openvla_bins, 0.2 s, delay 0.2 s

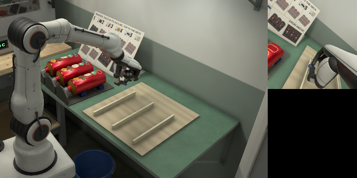R -49 -23 1572, -11 86 50, 74 -27 62, 0, tips 25 51 155, 26 82 156, 9 64 90, -15 61 80, -31 59 73. Base. Camera 949, 7 -83 -55

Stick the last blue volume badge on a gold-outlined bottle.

94 106 150 128 128 128 0 128 128 128 128 128 128 128 128 129 128 128 129 128 128 129 128 128 128
